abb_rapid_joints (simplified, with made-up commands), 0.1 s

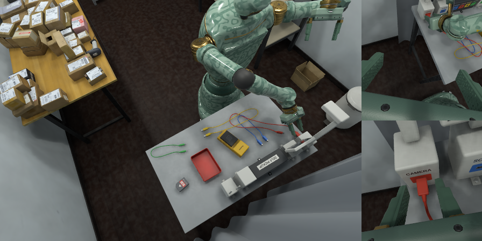R joints 118 -2 -133 81 -142 58 94, 675 4 58, 75 2 -66, 2 -100 0, 40. L joints 101 62 -31 133 -119 123 -1, 407 225 363, 54 -37 -75, -53 -85 4, 110. Torso joints 226. Base. Camera 794 -640 1104, -43 12 -90, 47 87 -11
T_ROB_R: MoveAbsJ [118.2,-2.5,-133.1,81.1,-142.3,58.5,93.9], v10, fine, tool0;
T_ROB_R: g_MoveTo 39.8;
T_ROB_L: MoveAbsJ [101.0,62.3,-30.7,132.6,-119.1,123.5,-1.3], v10, fine, tool0;
T_ROB_L: g_MoveTo 110.0;
Set_torso [225.6];
Set_base [0.0,0.0,0.0];

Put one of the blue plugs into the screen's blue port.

T_ROB_R: MoveAbsJ [123.4,-0.9,-131.6,88.9,-142.0,62.1,94.7], v400, fine, tool0;
Set_base [0.1,0.0,0.0];
